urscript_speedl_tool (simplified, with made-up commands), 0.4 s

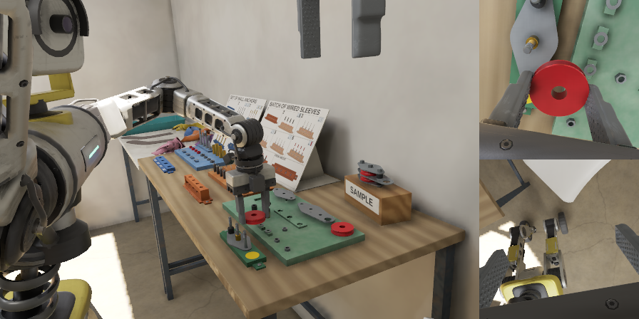R 89 -2 363, 0 100 0, 18 0 -98, 110. L 2 384 841, 1 100 1, 92 -1 40, 54. Base. Camera 1308, -2 27 96, 100 9 0

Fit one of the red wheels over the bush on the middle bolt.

right: speedl(in_tool([0.000, 0.000, 0.000, 0.00, 0.00, 0.00]), a=5)
right: rq_move(0)
left: speedl(in_tool([0.055, -0.078, 0.011, 0.00, 0.00, 0.00]), a=5)
left: rq_move(154)
set_base([0.000, 0.000, 0.000])
